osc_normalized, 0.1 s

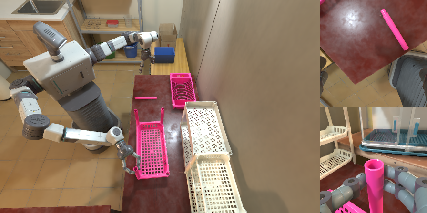R 891 -77 230, 95 -15 -26, -15 -99 2, 16, tips 0 -15 144, 12 17 146, -12 18 146. L 365 507 296, 0 0 -100, 12 -99 0, 126, tips 0 75 145, 12 -74 147, -12 -74 147. Camera 1124 -161 1138, -39 44 -81, 72 69 3

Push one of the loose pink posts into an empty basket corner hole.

[-0.011, -0.002, -0.002, -0.004, 0.002, -0.015, 0.98, 0.000, 0.000, 0.000, 0.000, 0.000, 0.000, 0.000, 0.000, 0.000, 0.000, 0.000, 0.000, 0.000, 0.000, 0.000, -1.00, 0.000, 0.000, 0.000, 0.000, 0.000, 0.000, 0.000, 0.000, 0.000]
